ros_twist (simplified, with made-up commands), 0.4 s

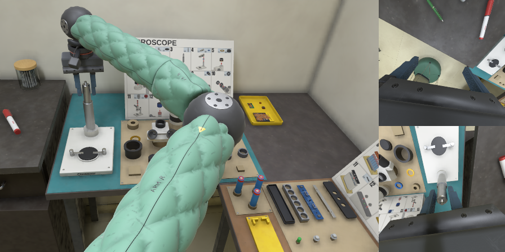R 922 -55 180, 0 0 -100, -35 94 0, 30. L 671 239 254, 0 0 -100, 50 -87 0, 110. Camera 117 -381 680, 81 0 -59, 7 -99 10

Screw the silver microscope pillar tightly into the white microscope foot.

right_twist: {linear: {x: -0.002, y: -0.001, z: -0.001}, angular: {x: -0.01, y: 0.01, z: 0.05}}
right_gripper: {position: 0.000}
left_twist: {linear: {x: 0.000, y: 0.000, z: 0.000}, angular: {x: 0.00, y: 0.00, z: 0.00}}
left_gripper: {position: 0.110}
